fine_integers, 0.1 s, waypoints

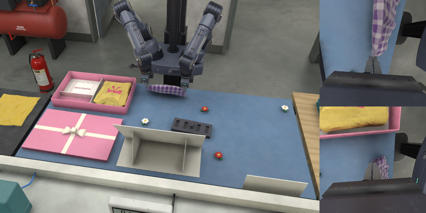R 428 -101 92, -16 0 -99, -99 -1 16, 2. L 428 137 92, -16 0 -99, -99 0 16, 2. Base. Camera 1776 214 1213, -72 -12 -69, -17 98 0
42826,-10057,9202,21464,-21274,-1689,199,42751,13675,9223,21391,-21344,-1789,218,0,0,0

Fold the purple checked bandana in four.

45190,-10028,7488,21264,-21067,-2065,0,45100,13655,7382,21170,-21136,-2176,0,-5,-22,0
